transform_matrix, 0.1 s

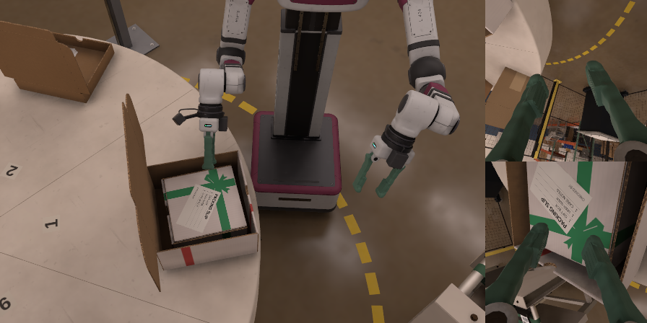R 507 -287 179, 68 -1 -73, -73 0 -68, 40. L 627 104 290, 44 -31 -85, 0 94 -34, 44. Camera 1183 -148 1272, -53 -4 -85, -6 100 -1
right matrix: -0.005 -0.733 0.680 0.507 -1.000 0.000 -0.007 -0.287 0.005 -0.680 -0.733 0.179; gripper: 0.040
left matrix: -0.900 0.003 0.435 0.627 -0.147 0.939 -0.310 0.104 -0.410 -0.343 -0.845 0.290; gripper: 0.044

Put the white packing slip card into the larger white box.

right matrix: 0.004 -0.727 0.686 0.485 -1.000 0.000 0.006 -0.287 -0.004 -0.686 -0.727 0.208; gripper: 0.055
left matrix: -0.900 0.003 0.436 0.627 -0.147 0.939 -0.310 0.104 -0.410 -0.343 -0.845 0.290
